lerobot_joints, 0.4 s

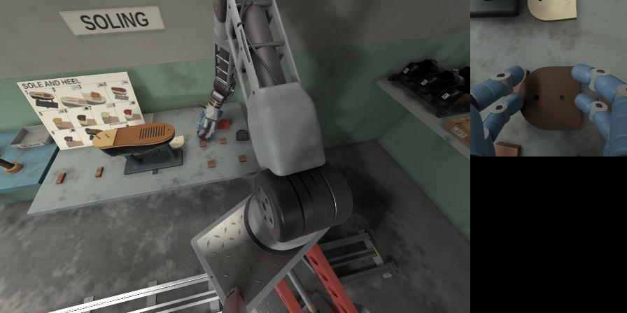R joints 20 55 100 49 47 -40, 794 -53 44, 4 57 -82, 94 -31 -17, 48, tips 18 -32 146, 18 32 147, -18 37 147, -18 -38 147. Torso joints 466. Base. Camera 241 148 644, 45 -33 -83, -60 -80 0
{"j1.pos": 20.4, "j2.pos": 55.2, "j3.pos": 100.1, "j4.pos": 48.5, "j5.pos": 47.5, "j6.pos": -39.9, "grip.pos": 38, "thumb_x.pos": 18.5, "thumb_y.pos": -32.2, "thumb_z.pos": 146.3, "index_x.pos": 18.4, "index_y.pos": 31.7, "index_z.pos": 146.6, "middle_x.pos": -18.4, "middle_y.pos": 37.5, "middle_z.pos": 147.2, "ring_x.pos": -18.4, "ring_y.pos": -37.6, "ring_z.pos": 147.5, "t1.pos": 465.8, "forward.pos": 0.0, "left.pos": 0.0, "turn_left.pos": 0.0}

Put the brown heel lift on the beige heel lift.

{"j1.pos": 18.6, "j2.pos": 46.5, "j3.pos": 106.1, "j4.pos": 54.8, "j5.pos": 43.9, "j6.pos": -33.3, "grip.pos": 38, "thumb_x.pos": 18.4, "thumb_y.pos": -32.4, "thumb_z.pos": 146.4, "index_x.pos": 18.4, "index_y.pos": 32.1, "index_z.pos": 146.6, "middle_x.pos": -18.4, "middle_y.pos": 19.5, "middle_z.pos": 144.3, "ring_x.pos": -18.4, "ring_y.pos": -19.6, "ring_z.pos": 144.5, "t1.pos": 465.9, "forward.pos": 0.0, "left.pos": 0.0, "turn_left.pos": 0.0}
